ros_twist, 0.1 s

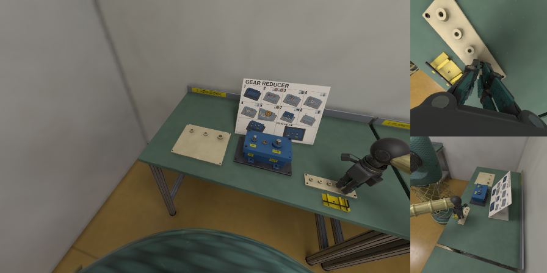R 586 -466 32, 0 0 -100, 53 -85 0, 9. Base. Camera 129 18 669, 68 16 -72, 24 -97 0

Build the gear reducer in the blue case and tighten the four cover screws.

twist: {linear: {x: -0.001, y: 0.003, z: 0.045}, angular: {x: 0.00, y: 0.00, z: 0.00}}
gripper: {position: 0.000}
cmd_vel: {linear: {x: 0.000, y: 0.000}, angular: {z: 0.00}}
